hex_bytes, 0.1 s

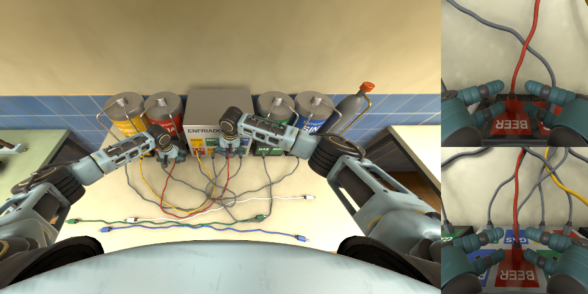R 38 583 363, 0 100 4, -100 1 -3, 26, tips 19 -21 109, 19 21 109, -19 21 109, -19 -21 109. L -234 659 358, -1 100 4, -100 -1 -2, 26, tips 19 21 109, 19 -21 109, -19 -21 109, -19 21 109. Base. Head 0 56. Camera 716, 0 83 56, 100 0 0

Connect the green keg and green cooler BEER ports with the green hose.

8B67A67C17FA80B8DDC478008008008008008008008008008008008008998D6750805809706C40800800800800800800800800800800800800800800800800800
